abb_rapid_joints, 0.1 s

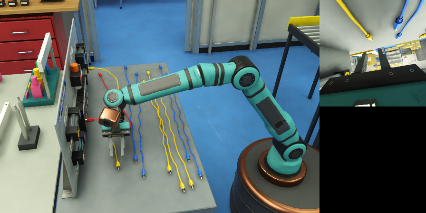R joints -16 31 72 56 79 -98, 882 428 915, -17 80 -57, -98 -21 0, 32. Camera 617 1256 1803, 9 -79 -61, -99 -11 0
MoveAbsJ [-16.2,31.1,71.6,56.3,79.1,-98.3], vmax, fine, tool0;
g_MoveTo 31.7;

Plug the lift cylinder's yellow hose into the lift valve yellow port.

MoveAbsJ [-16.2,31.8,74.2,57.2,77.1,-101.0], vmax, fine, tool0;
g_MoveTo 32.9;
